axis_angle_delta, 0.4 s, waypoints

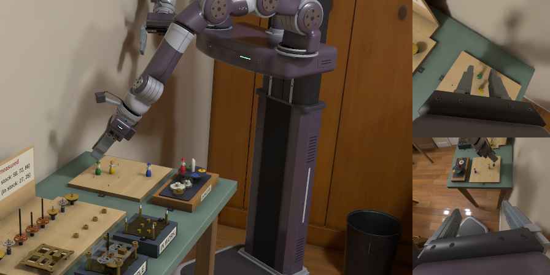R 310 -150 281, 47 50 -73, 70 -71 -4, 94. L 646 40 81, 46 -35 -82, -62 -79 0, 36. Base. Camera 1569 1515 779, -62 -70 -35, -76 64 6

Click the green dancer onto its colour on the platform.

right position: 0.0 0.0 0.0
left position: 0.2 -0.2 -3.7; rotation: -0.94 0.35 -0.05 0.4; gripper: 3.0
base: 0.0 0.0 0.0
